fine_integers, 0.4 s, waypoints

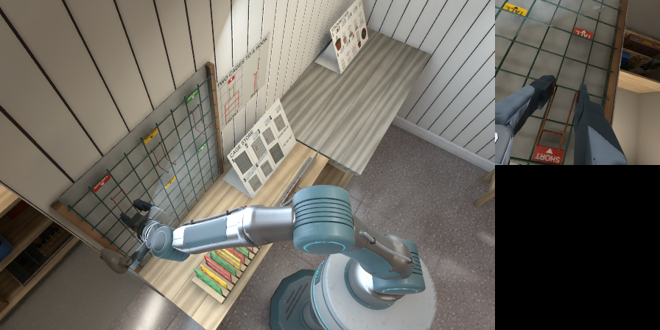R 730 304 570, 84 0 -55, 0 100 0, 38. Base. Camera 263 392 1467, 27 -42 -87, -82 -57 2
72960,30426,56967,-2,21487,-60,3769,0,0,0

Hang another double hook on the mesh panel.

76102,30735,57156,3,21830,-98,46,1,5,0
